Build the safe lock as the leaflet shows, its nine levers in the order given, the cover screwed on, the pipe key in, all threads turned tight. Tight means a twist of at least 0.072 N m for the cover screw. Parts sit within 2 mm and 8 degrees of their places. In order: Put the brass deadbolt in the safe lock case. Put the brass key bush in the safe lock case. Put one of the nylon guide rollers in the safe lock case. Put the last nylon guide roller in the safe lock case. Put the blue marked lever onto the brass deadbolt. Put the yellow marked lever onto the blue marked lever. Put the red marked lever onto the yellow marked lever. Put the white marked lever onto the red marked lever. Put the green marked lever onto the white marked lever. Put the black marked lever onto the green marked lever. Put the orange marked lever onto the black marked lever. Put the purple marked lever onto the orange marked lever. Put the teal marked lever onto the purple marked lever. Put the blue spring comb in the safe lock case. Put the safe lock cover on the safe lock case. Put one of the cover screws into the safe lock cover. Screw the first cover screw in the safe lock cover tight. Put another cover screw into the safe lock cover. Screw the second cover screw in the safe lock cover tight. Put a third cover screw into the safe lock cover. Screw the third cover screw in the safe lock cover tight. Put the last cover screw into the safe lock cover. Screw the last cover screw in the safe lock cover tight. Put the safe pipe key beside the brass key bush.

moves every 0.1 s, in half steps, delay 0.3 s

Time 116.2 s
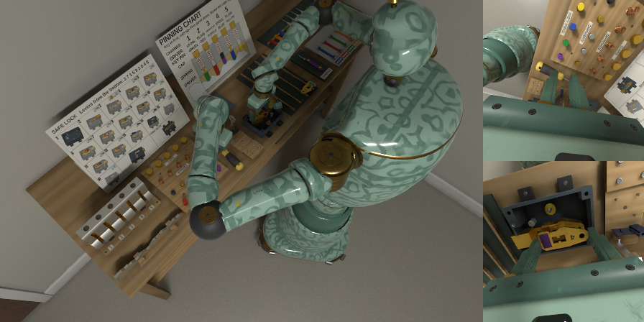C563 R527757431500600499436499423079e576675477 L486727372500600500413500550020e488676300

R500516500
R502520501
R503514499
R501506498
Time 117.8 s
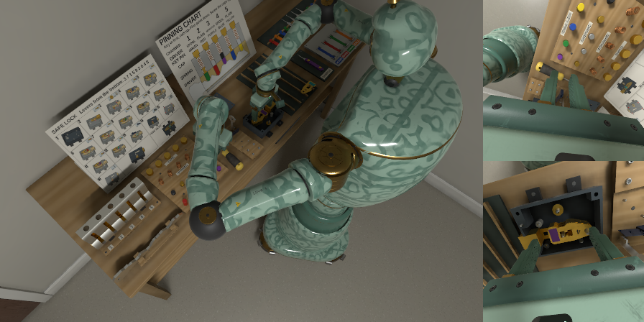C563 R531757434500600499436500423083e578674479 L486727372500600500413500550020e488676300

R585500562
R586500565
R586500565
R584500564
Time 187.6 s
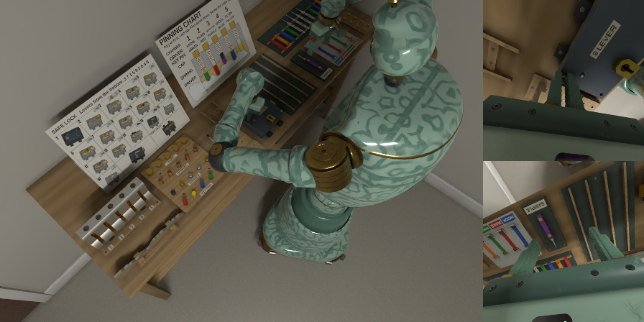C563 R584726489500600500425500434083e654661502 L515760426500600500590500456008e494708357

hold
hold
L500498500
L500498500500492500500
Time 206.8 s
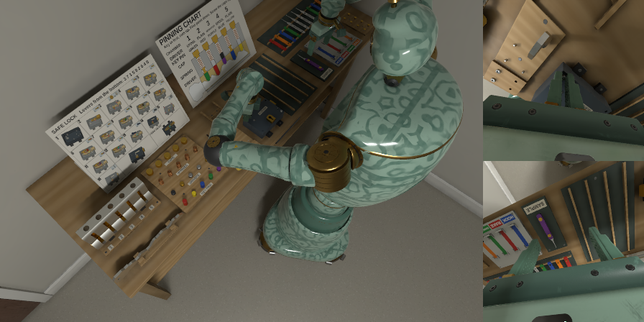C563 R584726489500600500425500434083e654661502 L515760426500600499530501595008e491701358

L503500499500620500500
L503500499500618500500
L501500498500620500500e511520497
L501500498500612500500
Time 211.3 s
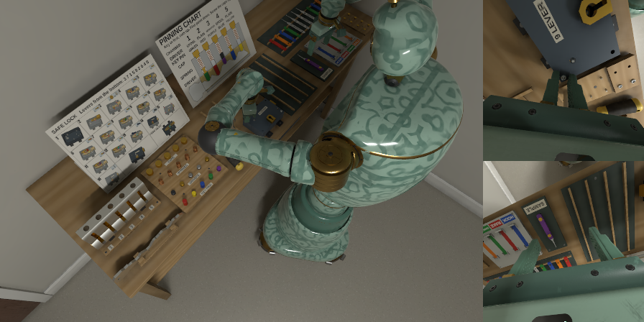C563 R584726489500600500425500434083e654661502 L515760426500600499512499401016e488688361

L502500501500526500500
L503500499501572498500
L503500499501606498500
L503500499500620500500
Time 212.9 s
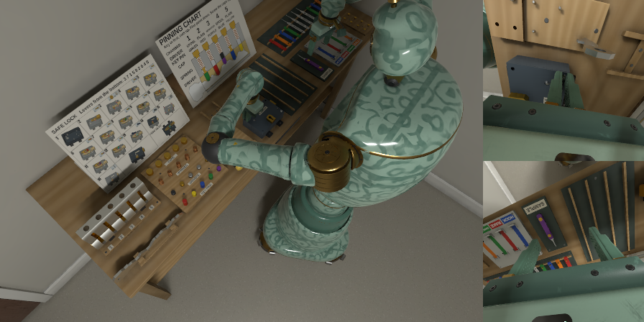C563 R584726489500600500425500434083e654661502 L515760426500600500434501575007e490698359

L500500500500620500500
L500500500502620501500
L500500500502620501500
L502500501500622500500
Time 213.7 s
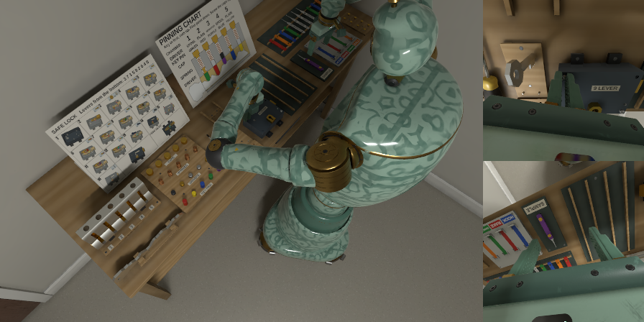C563 R584726489500600500425500434083e654660502 L515760426500600499587500550008e492704357

hold
hold
L502500501501500498510
hold
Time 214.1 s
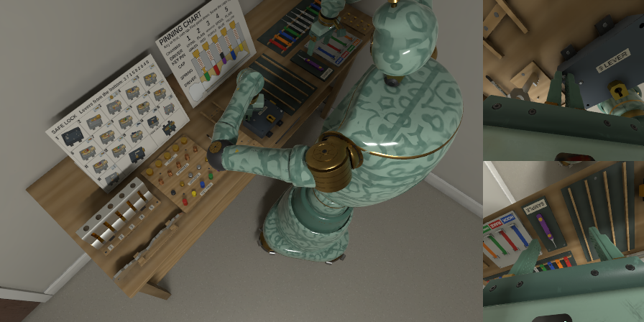C563 R584726489500600500425500434083e654660502 L515760426500600499600500499008e493706357

hold
hold
L499496497500498500500
L500484496500490500500
L502470488500478500500
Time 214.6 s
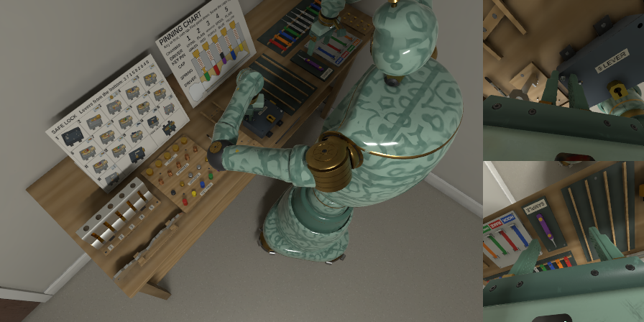C563 R584726489500600500425500434083e654660502 L515760426501600500600499498018e493706357

L507472465500454500500
L511482442500430500500e479484455
L515492422500414500500e479488438
L517498409498402499500
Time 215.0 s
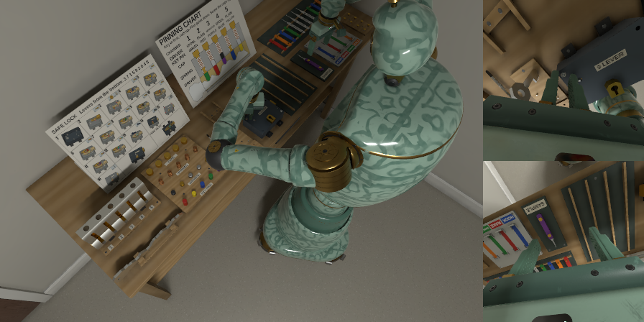C563 R584726489500600500425500434083e654660502 L515757425501600500600499506018e492704357

L517502405498398499500
L517504409498400499500
L513514421498410499500
L513526434498422499500
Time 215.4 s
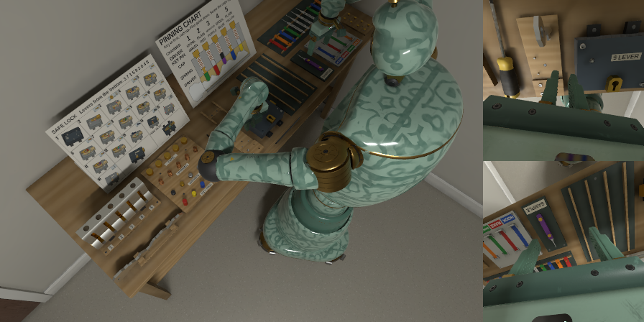C563 R584726489500600500425500434083e654661502 L518755410500600500579500562018e487700344

L509534457498436499500
L505534478498452499500
L501522489498474499500
hold
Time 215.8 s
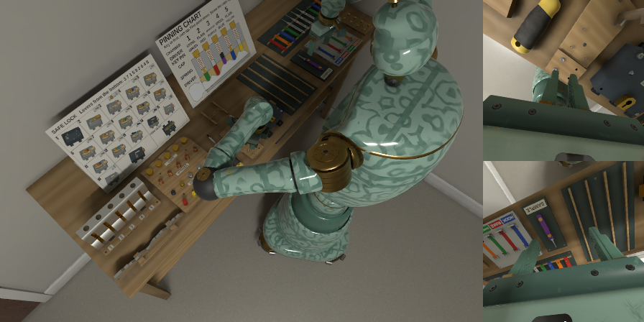C563 R584726489500600500425500434083e654660502 L521758393500600500523500597018e486699330

L500500500500498500500
hold
hold
L500508500
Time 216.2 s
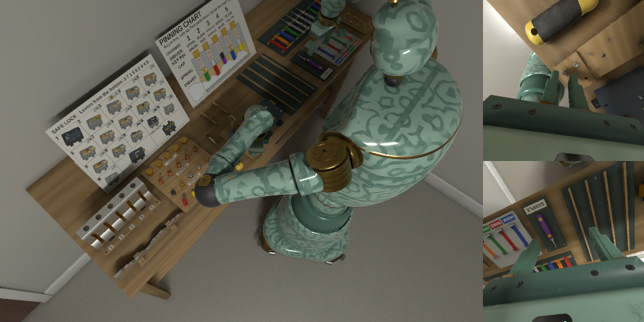C563 R584726489500600500425500434083e654660502 L522763390501600499501501600018e487701327

L500516500
L501518498
L501516498
L500512500
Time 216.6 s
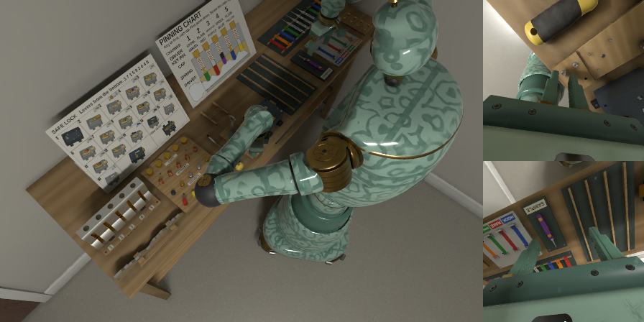C563 R584726489500600500425500434083e654660502 L521763390501600499500501600018e487701327

L500506500
hold
L501500498
hold
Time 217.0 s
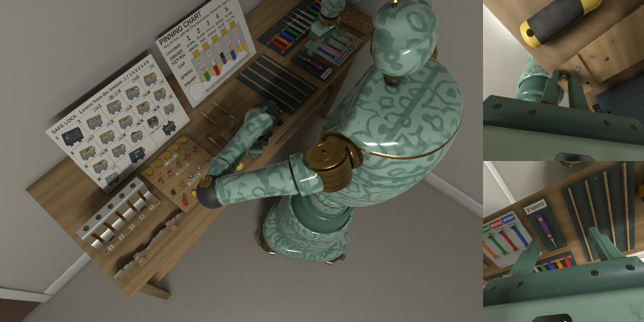C563 R584726489500600500425500434083e654660502 L521767390500600499500501600018e488703327

hold
L500500500500500500489
hold
hold
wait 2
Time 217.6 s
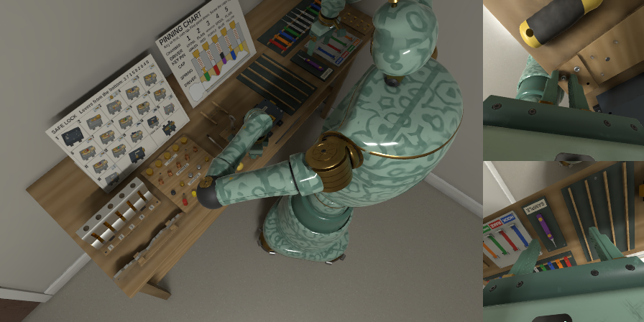C563 R584726489500600500425500434083e654660502 L521767390501600499500501600013e488703327

hold
L502482501500490500500
L503464504500476500500
L503452515500448500500
L507448529500420500500
L513456548500404500500
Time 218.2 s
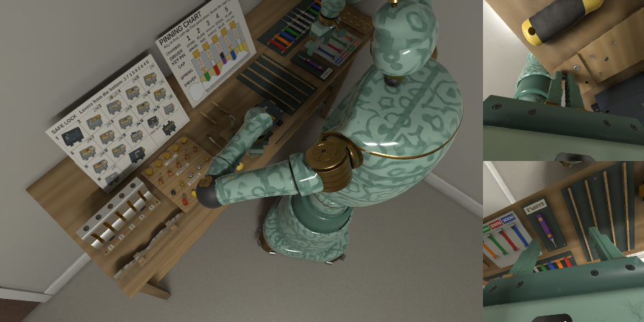C563 R584726489500600500425500434083e654660502 L522765391501600499495501600008e487702327

L514468562500398500500e497480573
L516482570500396500500e503486579
L517490573500396500500e507486579
L517496573501396498500e512486575
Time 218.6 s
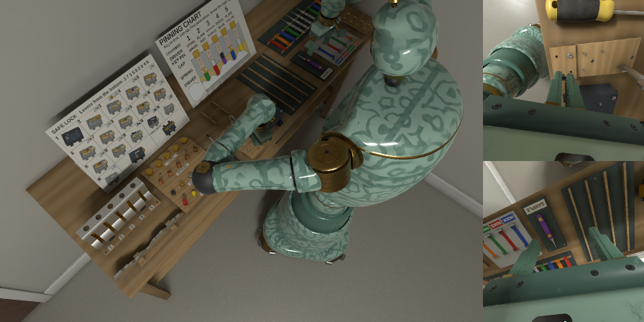C563 R584726489500600500425500434083e654660502 L523755398500600500441500580008e485696335

L517498573501396498500e516486572
L516498572500396500500e518486571
L516498572500396500500
L518498571502398501500
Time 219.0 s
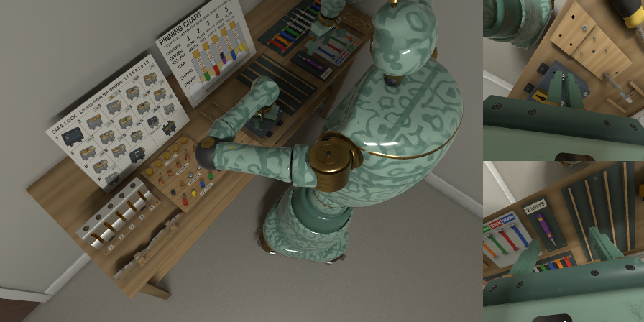C563 R584726489500600500425500434083e654660502 L527754414501600499401501517008e486693352

L517498573502396501500
L516498572503398499500
L516500570503400499500
L516502568502402501500e538492555
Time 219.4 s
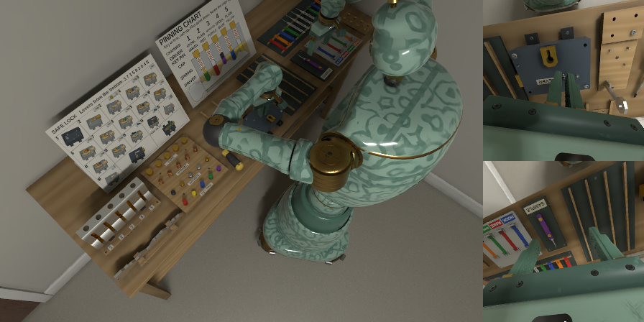C563 R584726489500600500425500434083e654661502 L530754429500600499417500444008e491689367

L515506560500410500500
L512512545503426499500
L505518528503444499500
L501514512502470501500
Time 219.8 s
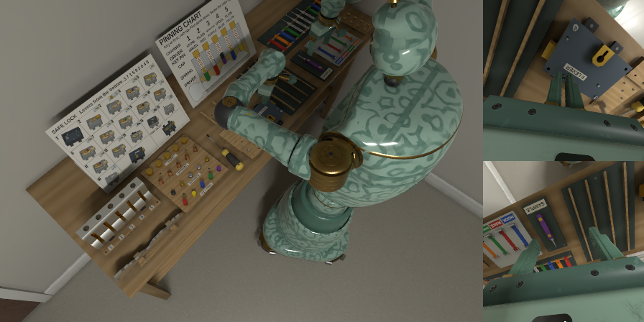C563 R584726489500600500425500434083e654661502 L533754444500600499475499403008e499686380

hold
hold
L501500498
hold
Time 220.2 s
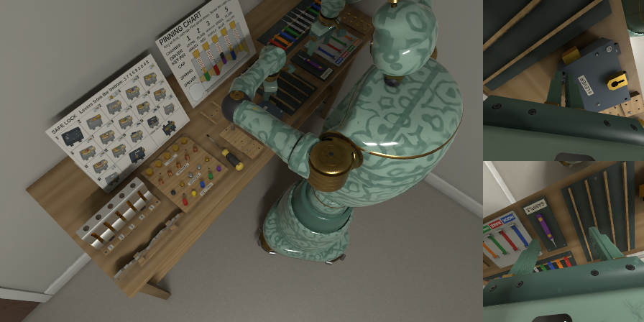C563 R584726489500600500425500434083e654661502 L534757449500600499509499400008e504686386

hold
hold
L499500497
hold
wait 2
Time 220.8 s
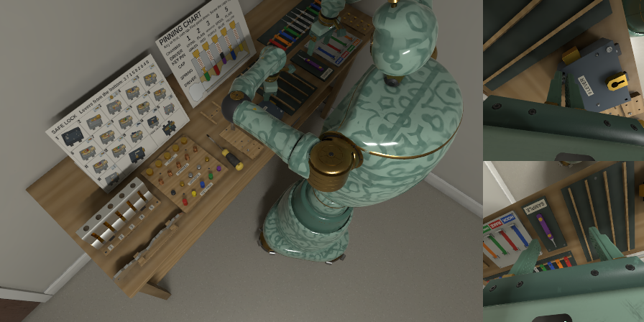C563 R584726489500600500425500434083e654661502 L535757449500600500509500400008e503686386

L500502500
hold
L500502500
hold
hold
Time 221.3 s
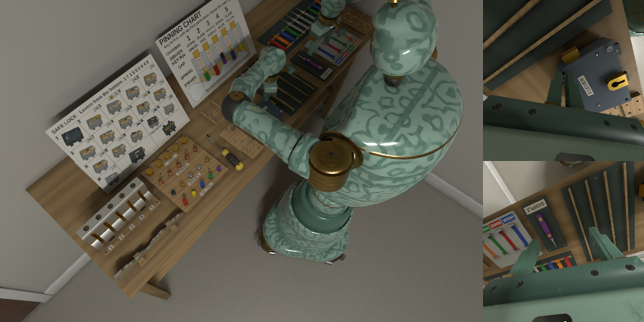C563 R584726489500600500425500434083e654661502 L534758449500600500509500400008e503686386

hold
L503500499498498499500
L503502499
L503506499
L502506501
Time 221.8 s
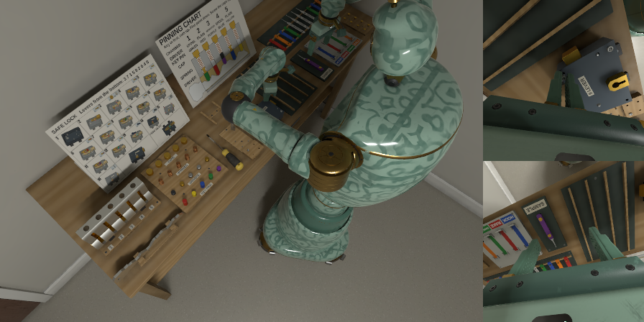C563 R584726489500600500425500434083e654661502 L534758449500600500509500400008e503687386

L500506500
L500506500
L501504498
L501502498
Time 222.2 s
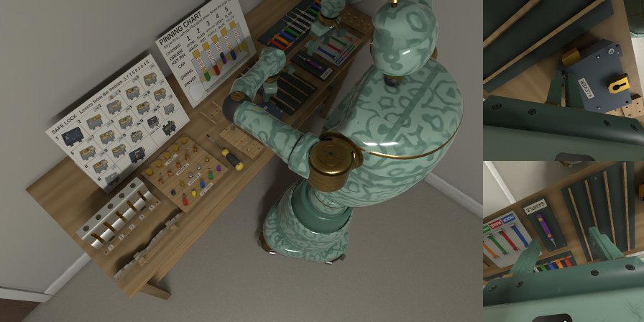C563 R584726489500600500425500434083e654661502 L535759449501600499510499400008e504687386

hold
hold
L501502498500550500500
L501500498500598500500
L501500498501620498500
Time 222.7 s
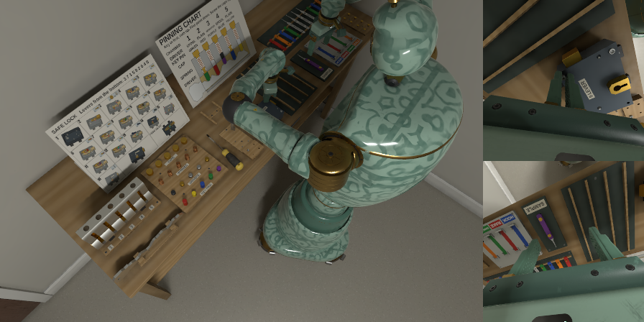C563 R584726489500600500425500434083e654661502 L535760449501600499510499400008e504688386

L500500500501622498500
L500500500500622500500
L500500500500620500500
L500500500500620500500
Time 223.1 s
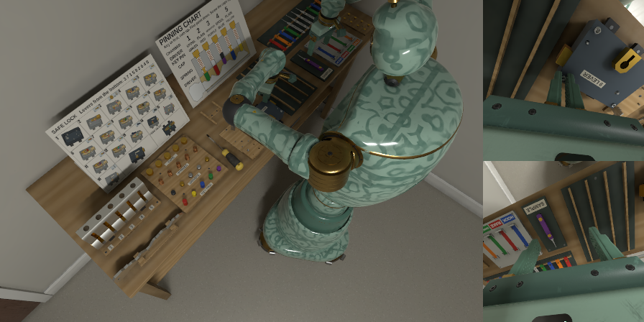C563 R584726489500600500425500434083e654661502 L535760449501600499455500411008e504690385

L500500500501620498500
L500500500501622498500
L502500501501622498500
L502500501502620501500
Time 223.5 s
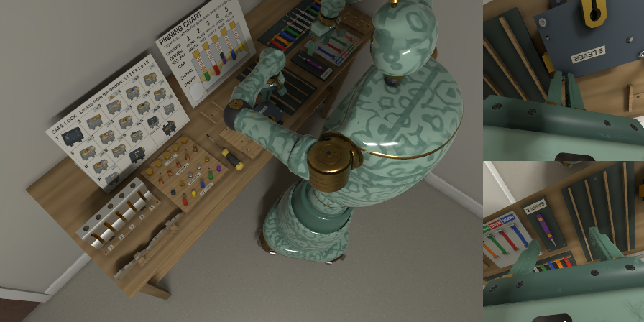C563 R584726489500600500425500434083e654661502 L534760449500600499402500479008e505694384

L502500501502618501500
L502500501500620500500
L503500499500620500500
L503500499501622498500e507524495
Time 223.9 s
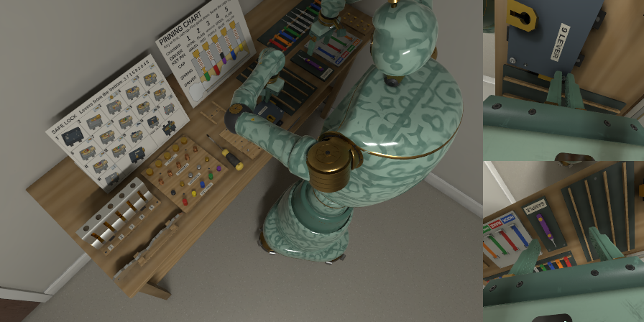C563 R584726489500600500425500434083e654661502 L534760449500600499422501563008e506698383

L503500499501622498500
L503500499501620498500
L503500499500620500500
L503500499500622500500
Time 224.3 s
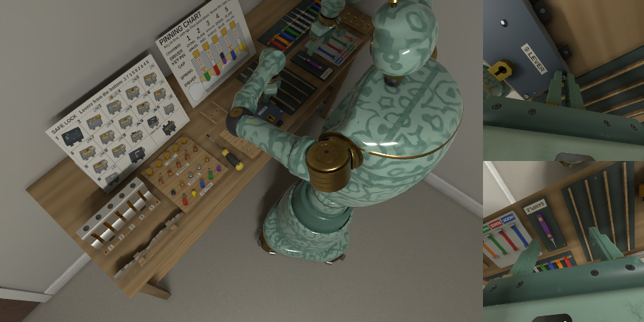C563 R584726489500600500425500434083e654661502 L534760449500600499489501599008e507702383

L501500498500620500500
L501500498501620498500
L501500498501620498500
L501500498500620500500
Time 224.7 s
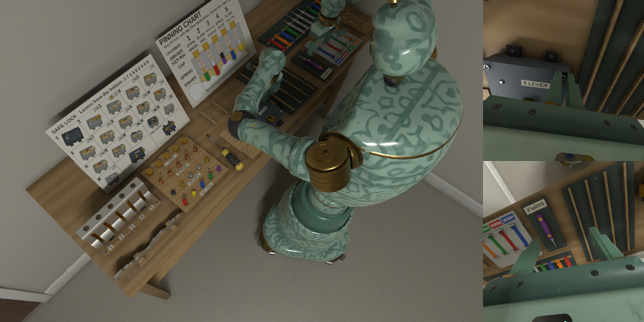C563 R584726489500600500425500434083e654661502 L534760450500600499578501563008e508705382

L501500498500610500500
L501500498500570500500
L501500498500526500500
hold
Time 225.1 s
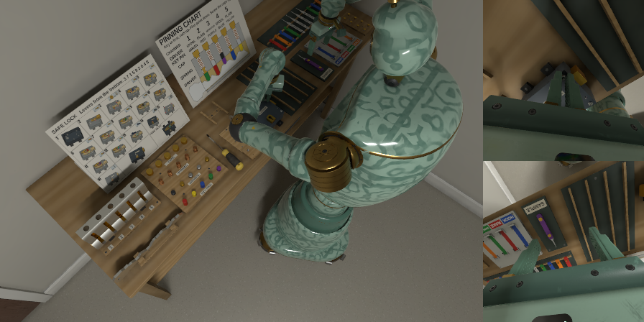C563 R584726489500600500425500434083e654661502 L535760450500600500598500480008e509707382

hold
L501500498500500500507
hold
hold
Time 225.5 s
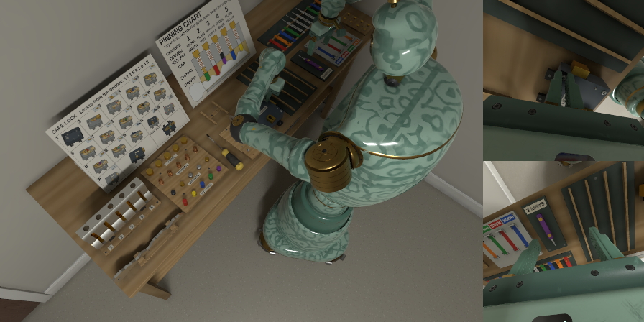C563 R584726489500600500425500434083e654661502 L535760450500600500587500450008e510708382

hold
L500500500500492500500
L500500500500450500500
L500498500500406500500
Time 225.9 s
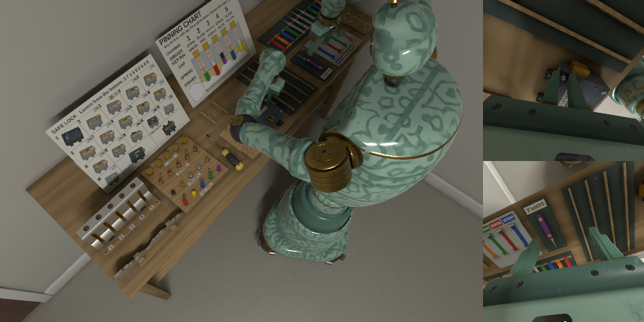C563 R584726489500600500425500434083e654661502 L535760449500600500587500450015e510708382

L498498499500384500500e497492501
L501498498500380500500
L501498498500380500500
L501500498500382500500
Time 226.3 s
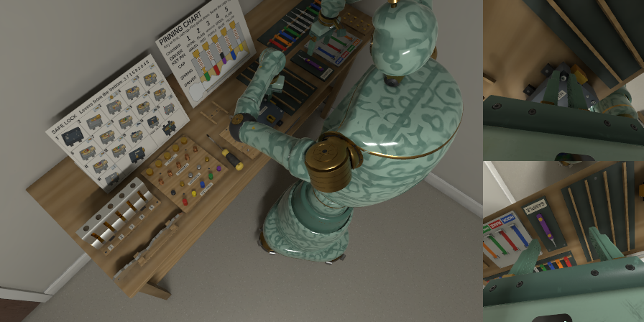C563 R584726489500600500425500434083e654661502 L535760450500600500600500493015e509707382

L500500500500380500500
L500500500500380500500
L498498499500382500500
L501498498498380499500
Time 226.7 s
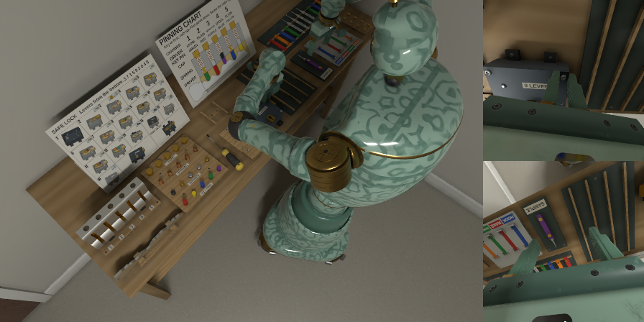C563 R584726489500600500425500434083e654660502 L535760449500600500568500573015e508705382

L501498498498380499500
L500498500499380502500
L500498500499380502500
L501498498500380500500
